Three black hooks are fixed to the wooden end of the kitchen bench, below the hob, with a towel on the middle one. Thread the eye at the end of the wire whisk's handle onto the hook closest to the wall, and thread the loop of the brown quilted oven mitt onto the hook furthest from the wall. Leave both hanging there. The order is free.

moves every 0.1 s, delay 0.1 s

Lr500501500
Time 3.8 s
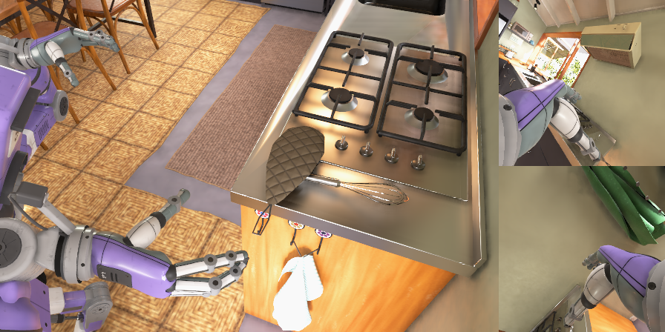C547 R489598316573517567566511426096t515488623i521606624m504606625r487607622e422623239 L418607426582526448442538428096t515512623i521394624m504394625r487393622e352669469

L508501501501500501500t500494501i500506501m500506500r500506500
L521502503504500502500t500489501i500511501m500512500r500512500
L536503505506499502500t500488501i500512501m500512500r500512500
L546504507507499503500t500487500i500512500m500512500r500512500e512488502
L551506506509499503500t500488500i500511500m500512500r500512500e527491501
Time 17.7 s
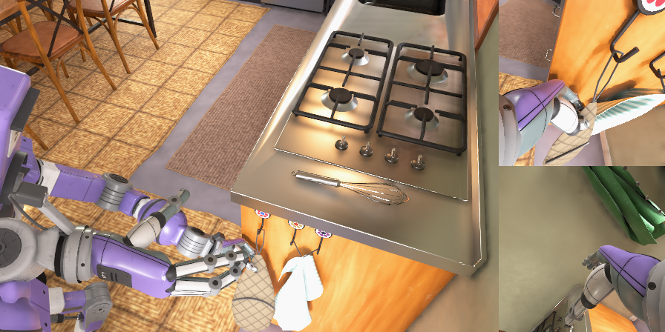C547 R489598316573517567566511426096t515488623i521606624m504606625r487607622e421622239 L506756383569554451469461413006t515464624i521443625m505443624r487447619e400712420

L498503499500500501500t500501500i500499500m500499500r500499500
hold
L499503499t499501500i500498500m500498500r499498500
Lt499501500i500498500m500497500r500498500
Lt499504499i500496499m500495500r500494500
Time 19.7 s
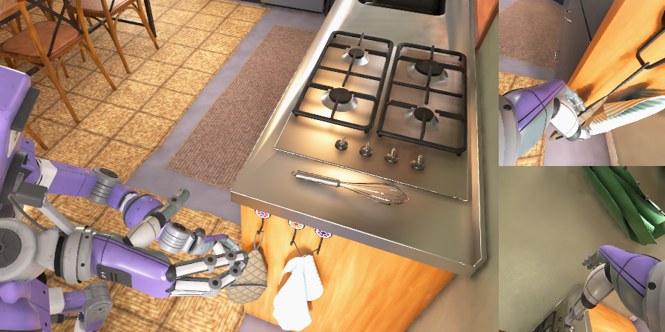C547 R489598316573516567566511426096t515488623i521606624m504606625r487607622e421623239 L490757388568555452470461413035t515478624i521428625m504428626r488428622e389715429

L462492511500502495500e461503520
L466484510501504492500e457504515
L469477508502506488500
L474472505503507485500e459500512
L478470503503507484500e462500507
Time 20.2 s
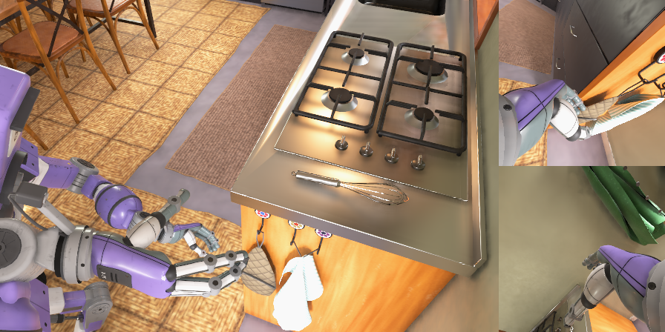C547 R489598316573516567566511426096t515488623i521606624m504606625r487607622e421622239 L471748393572546448459468415035t515478624i521428625m504428626r488428622e368716440

L480469502503507483500e462500504
L481469502503507483500e463499502
L484472503502506485500e468499500
L486476503502506487500e472500497
L490483501501504490500e478501495
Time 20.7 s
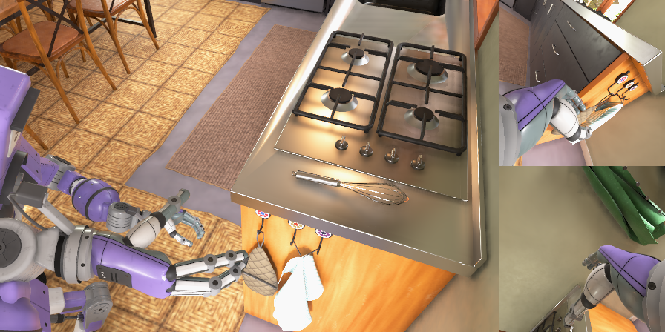C547 R489598316573516567566511426096t515488623i521606624m504606625r487607622e421623239 L461731394576528441442487420035t515478624i521428625m504428626r488428622e349716442

L493489501501503493500e485501494
L496494500
L499498500
L501499500500500499500
hold
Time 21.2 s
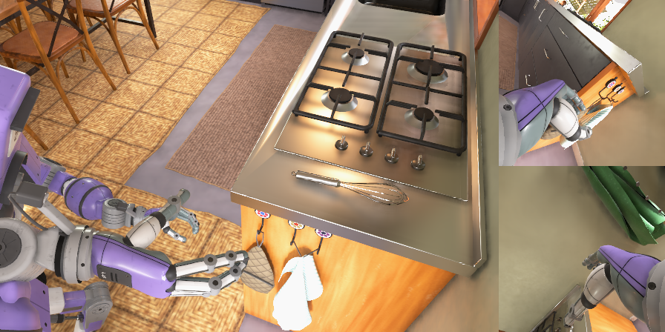C547 R489598316573517567566511426096t515488623i521606624m504606625r487607622e421622239 L458727395575522438438493422035t515478624i521428625m504428626r488428622e341716441

hold
hold
hold
hold
hold
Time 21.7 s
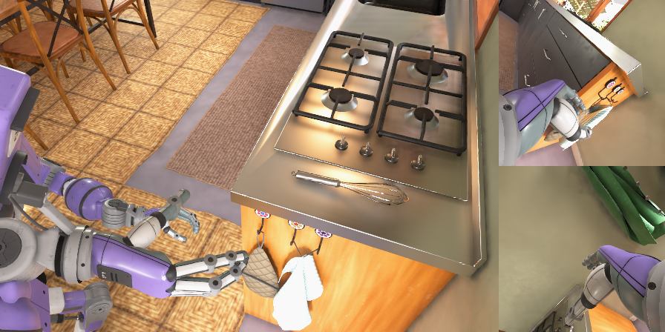C547 R489598316573517567566511426096t515488623i521606624m504606625r487607622e421622239 L458727394575522438438493422035t515478624i521428625m504428626r488428622e341716440

hold
hold
hold
hold
hold
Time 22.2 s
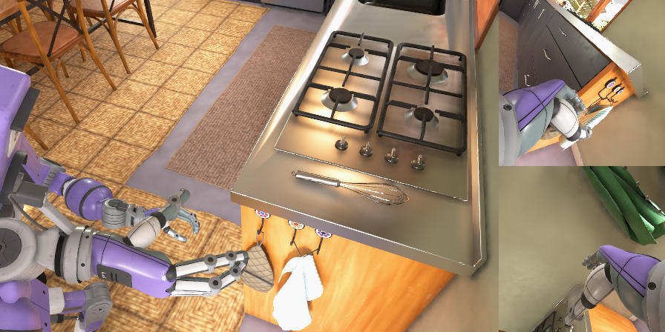C547 R489598316573517567566511426096t515488623i521606624m504606625r487607622e421622239 L458727394575522438438493422035t515478624i521428625m504428626r488428622e341716440

hold
hold
hold
hold
hold
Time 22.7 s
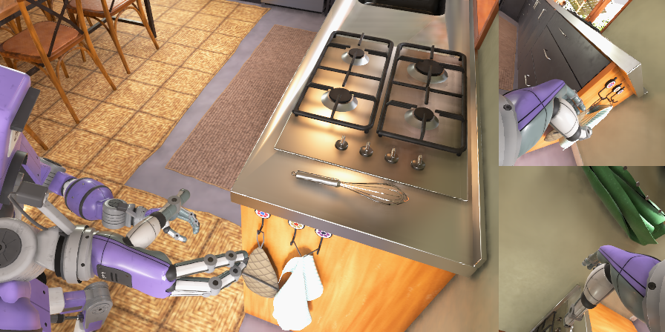C547 R489598316573517567566511426096t515488623i521606624m504606625r487607622e421622239 L458727394575522438438493422035t515478624i521428625m504428626r488428622e341716440

R501502499501499501500
R503505499504498504500
R505508498508497507500e500507496
R507511498511495509500e500511495
R507513498514493511500e500516493
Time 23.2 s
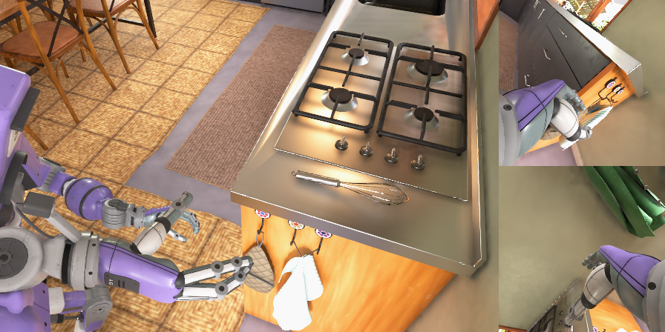C547 R491601315569516571567522429096t515488623i521606624m504606625r487607622e422624238 L458727394575522438438493422035t515478624i521428625m504428626r488428622e341716440

R508515499518491514500e501519493
R508514501522489515500e503522493
R508513504526487517500e505526493
R507511506531486518500e507529495
R508506507535485519500e510533497
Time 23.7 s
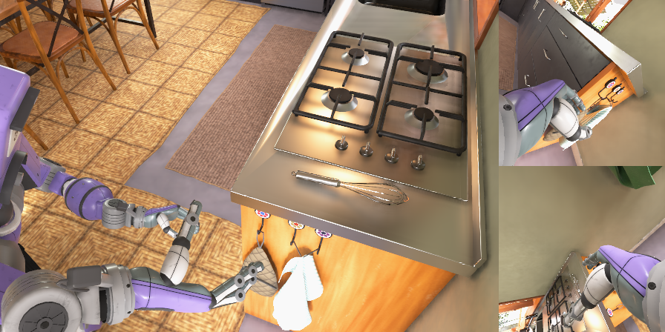C547 R494608317550499587566565463096t515488623i521606624m504606625r487607622e423635234 L458727394575522438438493422035t515478624i521428625m504428626r488428622e341716440

R509500508539484520500e513533500
R511494508542483522500
R514488507547483523500e520535507
R521486504549483525500e524538512
R528484501550484527500e529536519
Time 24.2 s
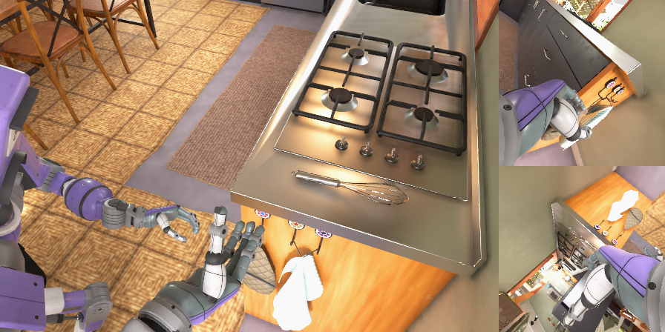C547 R500603320534446577532584545096t515488623i521606624m504606625r487607622e430653235 L458727394575522438438493422035t515478624i521428625m504428626r488428622e341716440

R536485501549485529500e530531523
R546491503550485533500e531525527
R554500509547486536500e532521532 L500500501
R559510518542488539500e532517536
R560521531537488541500e532511540
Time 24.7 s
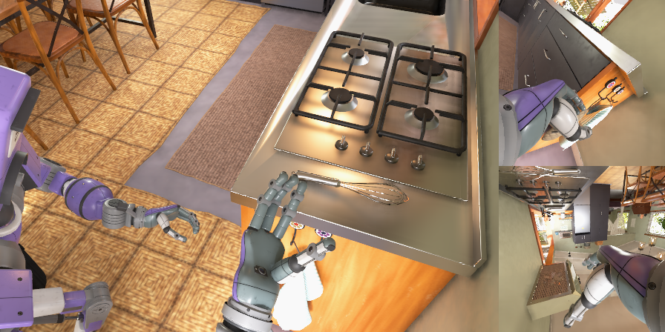C547 R525598321563427526478515596096t515488623i521606624m504606625r487607622e447669248 L458727395575522438438493422035t515478624i521428625m504428626r488428622e341716440

R558531546532488543500e531504543
R551539560526489545500
R540545571519490545500
R528548578513490544500e523487546
R515550580507491542500
